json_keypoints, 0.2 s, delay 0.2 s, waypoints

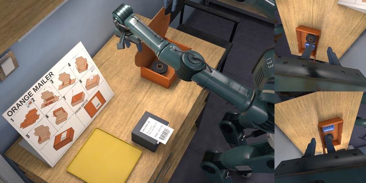R 621 -165 228, -7 26 -96, -100 0 7, 30. L 630 143 229, -6 -25 -97, 100 -1 -6, 48. Base. Camera 160 909 1143, 30 -51 -81, -86 -51 0
{"right": {"points": [629.1, -196.0, 343.2, 646.1, -165.1, 225.8, 595.8, -165.3, 229.3]}, "left": {"points": [637.5, 173.4, 345.2, 663.8, 142.7, 227.2, 596.3, 143.4, 231.4]}, "base": [0.0, 0.0, 0.000]}

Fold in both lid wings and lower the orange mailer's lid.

{"right": {"points": [628.9, -195.8, 343.1, 645.9, -164.9, 225.7, 595.6, -165.0, 229.2]}, "left": {"points": [638.8, 173.0, 345.4, 664.5, 142.8, 227.6, 599.9, 143.5, 231.1]}, "base": [-0.3, -0.3, 0.000]}
